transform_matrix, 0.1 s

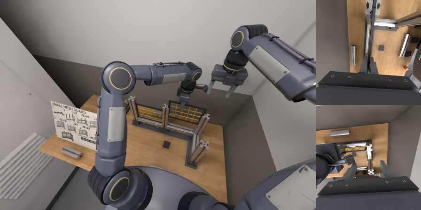R 491 -121 491, 0 0 -100, 0 -100 0, 70. L 507 19 340, 1 0 -100, -100 0 -1, 6. Base. Camera 48 24 839, 63 20 -75, 31 -95 0
right matrix: 1.000 -0.004 0.001 0.491 -0.004 -1.000 -0.001 -0.121 0.001 0.001 -1.000 0.491; gripper: 0.070
left matrix: 0.000 -1.000 0.009 0.507 -1.000 0.000 0.003 0.019 -0.003 -0.009 -1.000 0.340; gripper: 0.006
base: 0.000 0.000 0.000

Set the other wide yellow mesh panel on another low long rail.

left matrix: -0.001 -1.000 0.009 0.507 -1.000 0.001 0.002 0.019 -0.002 -0.009 -1.000 0.301; gripper: 0.000
